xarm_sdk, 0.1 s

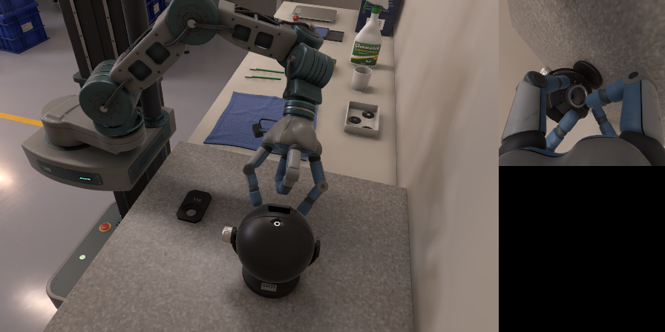R 231 584 100, 73 1 -69, -15 98 -15, 64, tips 0 -41 157, 21 0 124, 0 41 157, -21 0 124. Camera 687 641 594, -72 -19 -66, -28 96 3
arm.set_servo_cartesian([230.6, 583.5, 100.3, -167.7, 45.4, -162.3])
arm.set_gripper_position(337)
arm.move_thumb(0.0, -41.4, 157.1)
arm.move_index(21.1, 0.0, 124.1)
arm.move_middle(0.0, 41.2, 157.3)
arm.move_ring(-21.1, 0.0, 124.1)

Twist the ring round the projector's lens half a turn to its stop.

arm.set_servo_cartesian([215.6, 575.5, 102.3, -180.9, 48.3, -169.0])
arm.set_gripper_position(334)
arm.move_thumb(0.0, -41.8, 157.3)
arm.move_index(20.8, 0.0, 124.9)
arm.move_middle(0.0, 40.8, 157.3)
arm.move_ring(-20.8, 0.0, 124.9)
